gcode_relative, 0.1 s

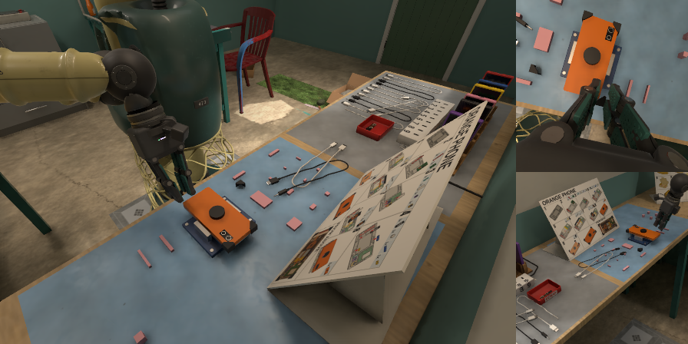R 557 -302 92, 34 -1 -94, 0 -100 1, 17. Base. Camera 948 -448 480, -53 52 -67, 70 71 -1

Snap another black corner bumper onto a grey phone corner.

G91 G1 X0.4 Y1.3 Z-2.8 A0.0 B0.0 C0.0 S9.1
